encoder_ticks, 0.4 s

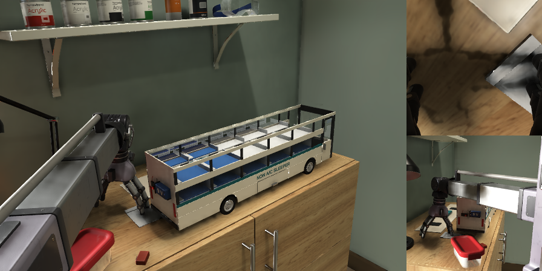R joints -92 168 173 5 -89 104, 2 825 22, -8 2 -100, 97 -21 -8, 126, tips 18 -74 147, 18 74 147, -18 73 146, -18 -74 146. Torso joints 737. Camera 292 -30 539, -4 94 -34, 100 2 -5
1001,168,173,2101,1039,3235,126,18,-74,147,18,74,147,-18,73,146,-18,-74,146,737

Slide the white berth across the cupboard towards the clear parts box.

981,150,155,2104,1041,3257,126,18,-74,147,18,72,147,-18,73,147,-18,-73,147,737
